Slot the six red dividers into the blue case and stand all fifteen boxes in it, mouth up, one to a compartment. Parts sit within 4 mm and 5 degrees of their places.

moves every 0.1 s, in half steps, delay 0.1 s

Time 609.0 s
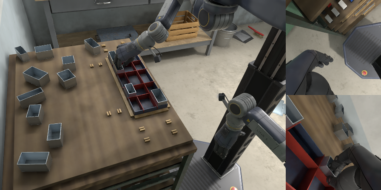C545 R486660456474592530410488458000t515537624i524552625m506552625r490542556l478542551e550582517 L602691376563576514571436528096t515512623i521394624m504394625r487393622l472396602e630648310

Rt500492500i500510500m500510500r500499502l500499501
R503486500t501491500m500510500l501498505
R501466499t500496500m501510500r500499506l500499503
R501456499r500499504l501498504
R503454500t500502500m501501500l501498503
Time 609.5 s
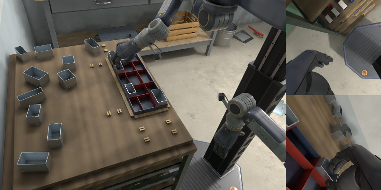C545 R486656456474592530410488458019t515529624i524562625m506564625r490541560l478540555e551578517 L602691376563576513571436528096t515512623i521394624m504394625r487393622l472396602e630648310

R503458500r500500502l501498503e518470501
R503464500r500500502l500500502e520494503
R503474500r500500502l500500502e516502504
R503488500r500500502
Rr500500502
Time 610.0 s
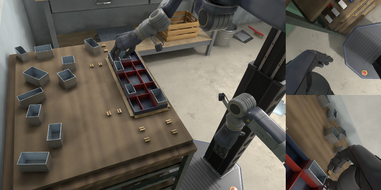C545 R486647456474592530410488458018t515530624i524563625m507564625r490540564l479539558e555572517 L602691376563576513571436528096t515512623i521394624m504394625r487393622l472396602e630648311

Rr500500502l500501501
hold
Re503514506
Re509532511
Re513544513
Re510534510
